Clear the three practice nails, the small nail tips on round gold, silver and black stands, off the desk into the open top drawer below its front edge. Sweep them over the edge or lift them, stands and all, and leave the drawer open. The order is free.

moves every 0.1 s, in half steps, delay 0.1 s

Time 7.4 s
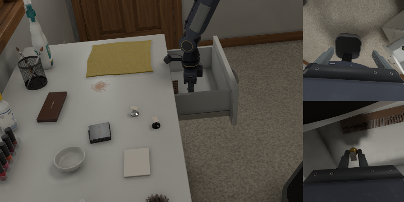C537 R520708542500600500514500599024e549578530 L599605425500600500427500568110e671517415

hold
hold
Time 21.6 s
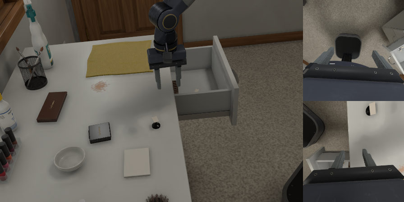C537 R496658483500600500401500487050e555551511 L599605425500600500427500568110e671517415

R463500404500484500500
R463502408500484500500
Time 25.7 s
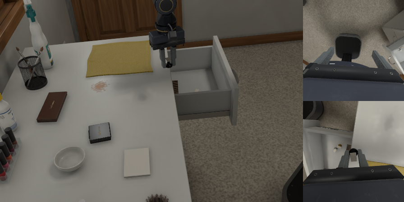C537 R500661524500600500404500472024e559551529 L599605425500600500427500568110e671517415

R559498596
R566500593
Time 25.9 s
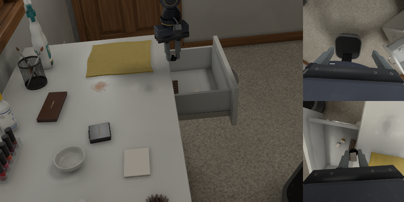C537 R503661532500600500404500471024e562549534 L599605425500600500427500568110e671517415

R569510590
R566526584
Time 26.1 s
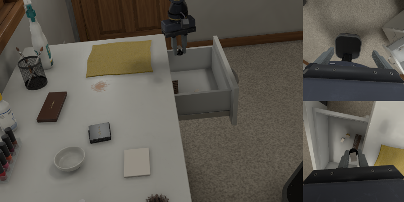C537 R511661544500600500404499471024e566547539 L599605425500600500427500568110e671517415

R557554570
R546578556
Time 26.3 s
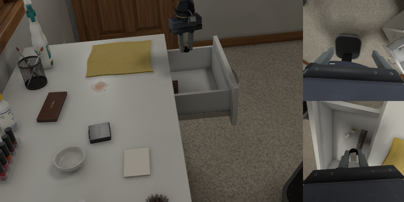C537 R518664552500600500404500471024e569546543 L599605425500600500427500568110e671517415

R531596537
R519602525
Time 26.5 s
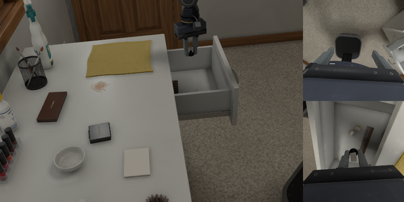C537 R521671556500600500404500471024e569550547 L599605425500600500427500568110e671517414

R512606512
R506608505502500501500
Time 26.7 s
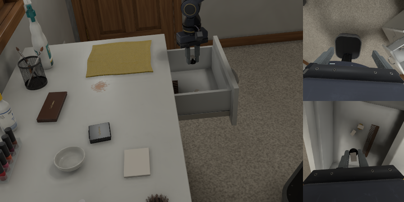C537 R523685559500600500404500471024e566558550 L599605425500600500427500568110e671517414

R502606501
R501598498
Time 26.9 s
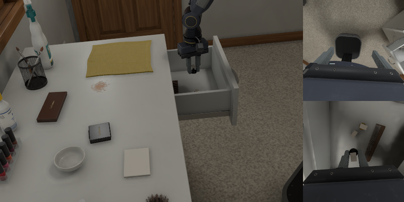C537 R524696560500600500404500471024e563567552 L599605425500600500427500568110e671517414

R503586499
R502568501
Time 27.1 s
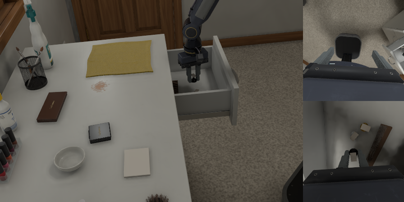C537 R524704559500600500404500471024e560576552 L599605425500600500427500568110e671517414

R502550501
R502536501499500502516
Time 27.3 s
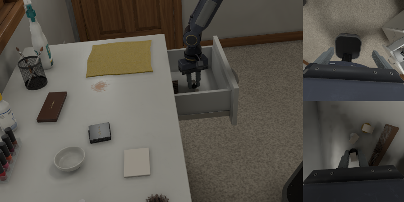C537 R524713560500600500404500471024e559583552 L599605425500600500427500568110e671517414

R500516500
hold
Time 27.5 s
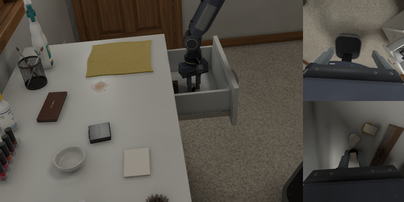C537 R524716559500600500404500471024e559587552 L599605425500600500427500568110e671517414

R501498498
hold
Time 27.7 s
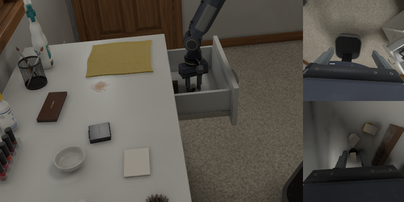C537 R524717560499600500404499471040e559588553 L599605425500600500427500568110e671517414

hold
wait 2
R502468501
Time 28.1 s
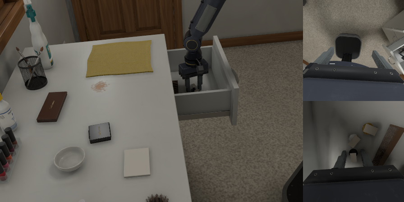C537 R524717559499600500404499471040e559588553 L599605425500600500427500568110e671517414

R502438501
R500406500
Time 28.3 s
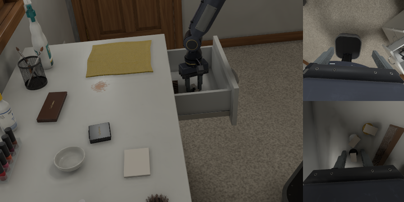C537 R524715559500600500404500471040e559586553 L599605425500600500427500568110e671517414

R503396499
R502382501
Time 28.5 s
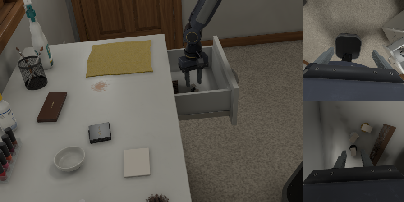C537 R524707559499600500404499471040e560578552 L599605425500600500427500568110e671517414

R504382502
R503384499
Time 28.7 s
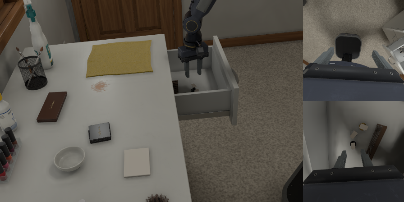C537 R524694560499600500404499471040e563567552 L599605425500600500427500568110e671517414

R503382499
R504386500
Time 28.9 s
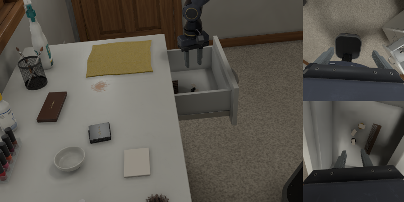C537 R524683559499600500404499471040e566558551 L599605425500600500427500568110e671517415

R503394499
R503410499
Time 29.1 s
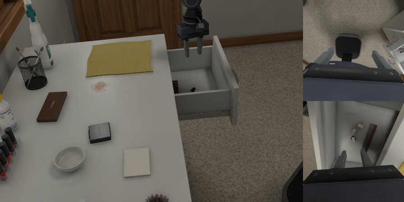C537 R524671559499600500404499471040e571550549 L599605425500600500427500568110e671517415

R503434499
R502464501
